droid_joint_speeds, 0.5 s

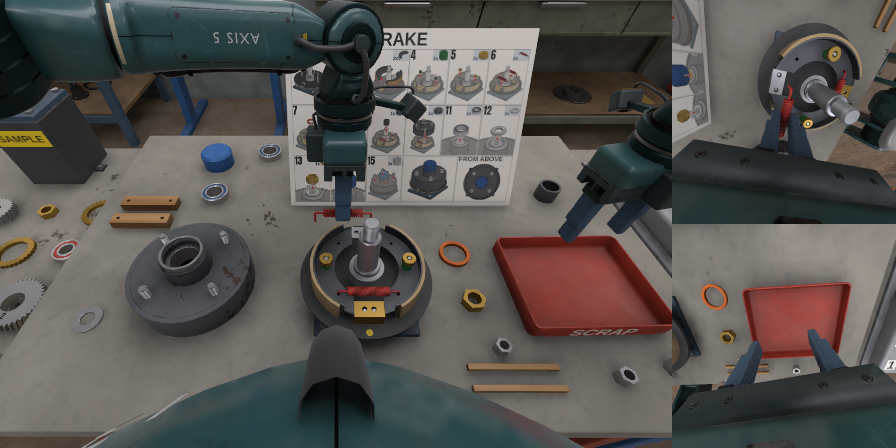R joints 120 72 -118 115 98 -88 29, 391 -341 128, -1 -1 -100, 19 -98 1, 65. L joints 103 10 -102 83 -65 86 -21, 428 -9 126, -19 0 -98, -98 0 19, 12. Torso joints 366. Base. Camera 108 0 452, 66 0 -75, 0 -100 0

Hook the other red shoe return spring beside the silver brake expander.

[0.00, 0.00, 0.00, 0.00, 0.00, 0.00, 0.00, 0.41, -0.08, -0.17, -0.02, -0.06, -0.05, -0.08, 0.09, 0.92, 0.000, 0.000, 0.000, 0.000]
